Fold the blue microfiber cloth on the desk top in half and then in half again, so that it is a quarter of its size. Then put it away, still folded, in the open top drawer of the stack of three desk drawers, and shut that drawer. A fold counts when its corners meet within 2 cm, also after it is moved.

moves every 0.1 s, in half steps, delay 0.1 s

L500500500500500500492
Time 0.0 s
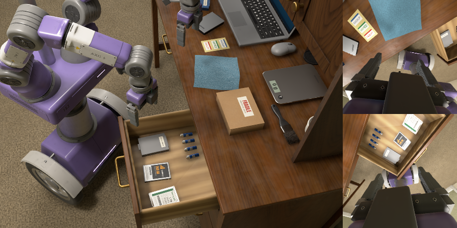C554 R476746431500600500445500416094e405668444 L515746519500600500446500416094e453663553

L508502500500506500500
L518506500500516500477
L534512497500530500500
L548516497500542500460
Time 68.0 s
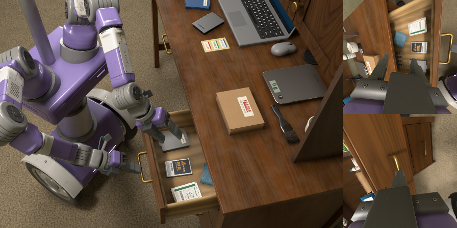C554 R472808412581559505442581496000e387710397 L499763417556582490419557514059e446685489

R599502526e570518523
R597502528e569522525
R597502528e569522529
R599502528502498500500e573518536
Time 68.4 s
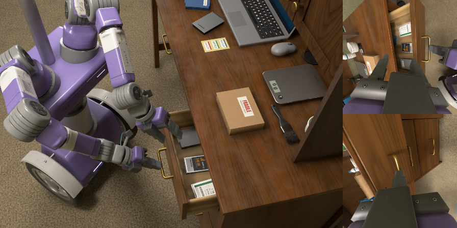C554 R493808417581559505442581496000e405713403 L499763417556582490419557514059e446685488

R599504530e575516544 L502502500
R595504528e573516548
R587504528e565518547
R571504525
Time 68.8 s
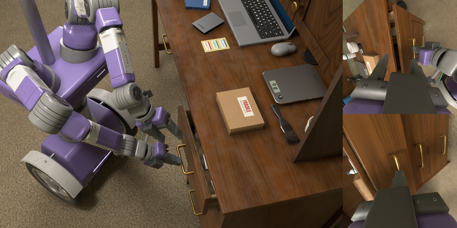C554 R511808421581559506441581496000e418716412 L499763417556582490419557514059e446685488

R552504521
R532504515
R522504514e518508516
Re516502516
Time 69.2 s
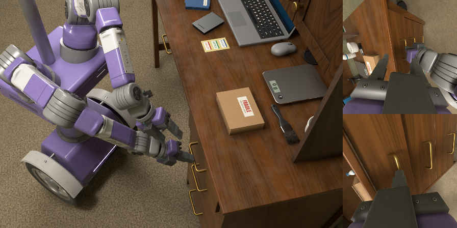C554 R519808422581559506441581496000e423717415 L499763417556582490419557514059e446685488

hold
hold
hold
hold
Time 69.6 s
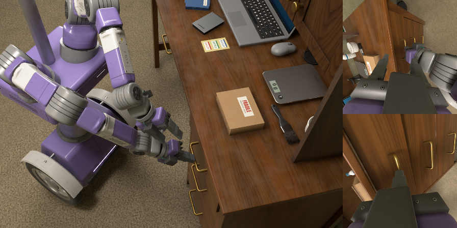C554 R519808423581559506441581496000e423717416 L499763417556582490419557514059e446685488

hold
L504502500
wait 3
R512504512
R518504512
R520504514
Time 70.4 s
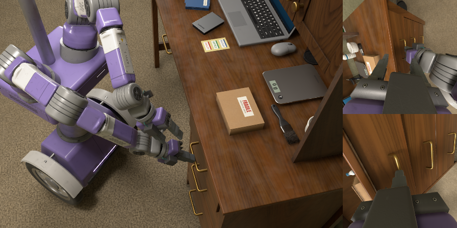C554 R519808423581559506441581496000e424717416 L499763417556582490419557514059e446685488

R522504514
R520504514
R518504512
R516504512
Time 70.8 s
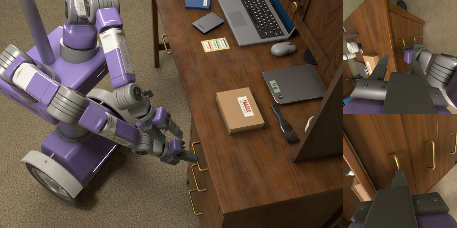C554 R522808423581559506441581496000e425718417 L499763417556582490419557514059e446685488

R516504512
R516504512
R514504512
R502502500500500500500
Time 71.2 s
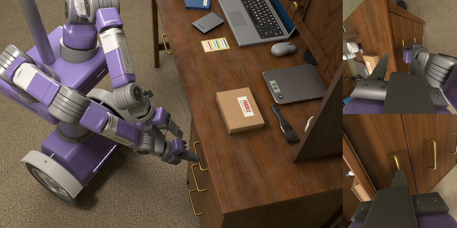C554 R522808423581559506441581496000e425718418 L499763417556582490419557514059e446685488

hold
hold
hold
hold
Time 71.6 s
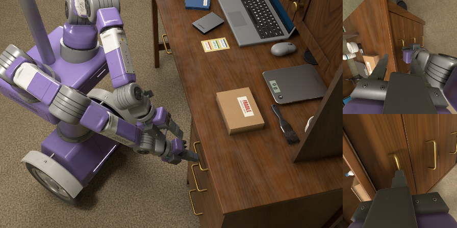C554 R522808423580559506441581495000e425718418 L500763417556582490419557514059e446685488

hold
R484502494
R464500491500500500513
R446492485
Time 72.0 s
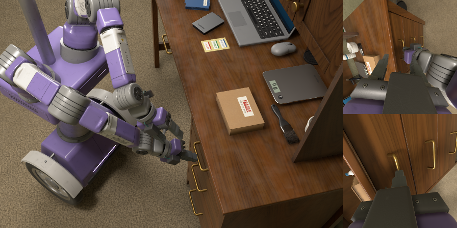C554 R519808423580559506441581496000e423716416 L500763417556582490419557514059e446685488

R438482485500500500537
R434474485
R432468483500500500540e449456475
R436468485500500500530e450460477
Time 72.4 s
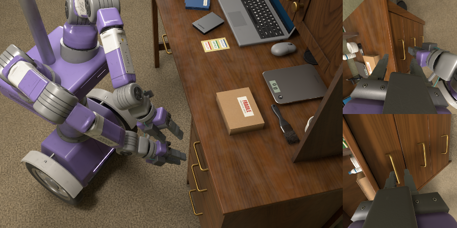C554 R507804420581559506441581495032e417709413 L500763417556582490419557514059e446685488

R446474487500500500521e456466483
R464482493
R478488494
hold
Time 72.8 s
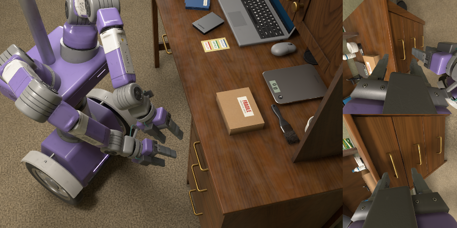C554 R496798417581559506441581495060e408701409 L500763417556582490419557514059e446685488

hold
R500500500
hold
hold
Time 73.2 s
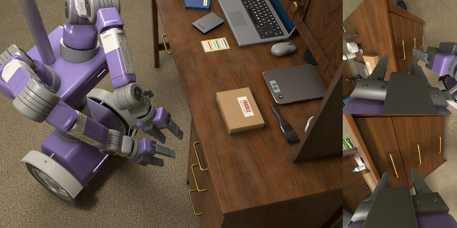C554 R496798417581559506441581496060e407701409 L500763417556582490419557514059e446685488

hold
hold
hold
hold
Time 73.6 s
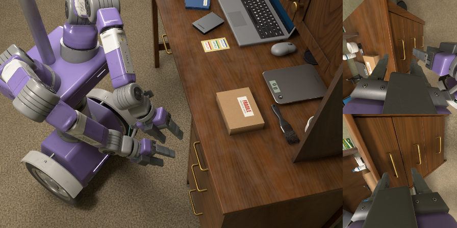C554 R496798417581559506441581496060e407701409 L500763417556582490419557514059e446685488

done
